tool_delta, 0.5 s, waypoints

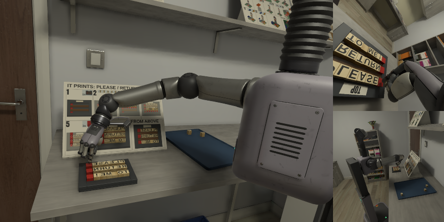R -221 334 604, -17 98 2, -13 0 -99, 0, tips 18 37 67, 15 40 105, 5 36 63, -8 33 56. Base. Camera 379, 2 23 97, 99 -10 0

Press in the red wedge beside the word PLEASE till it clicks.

R503499522500500500500t501500500i500500500m500500500r500500500 B500500500
